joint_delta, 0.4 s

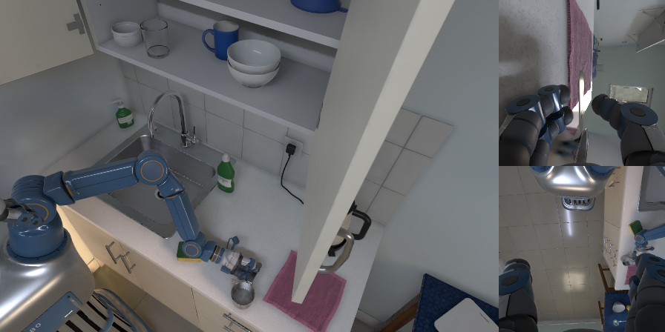R joints -58 23 -6 62 -10 111 -40, 304 60 593, 0 0 -100, 0 100 0, 115, tips 0 -72 116, 15 70 117, -15 70 117. L joints 60 64 22 92 -27 -50 154, 572 514 55, 90 33 -28, 26 9 96, 22, tips 0 23 116, 15 -21 117, -15 -21 117. Torso joints 325. Camera 806 100 1112, -38 56 -74, 79 60 5

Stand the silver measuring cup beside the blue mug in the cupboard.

L496505501489503506499495t500496500i500504500m500505500
